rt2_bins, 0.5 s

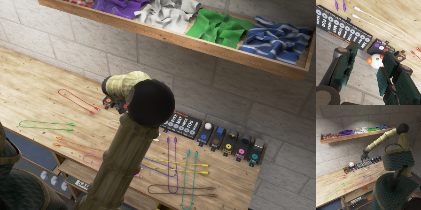R 706 -107 1226, 45 -1 -89, -11 99 -6, 43. Camera -117 -545 2249, 63 22 -75, 33 -95 0

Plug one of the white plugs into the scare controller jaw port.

0 156 99 85 172 108 46 197
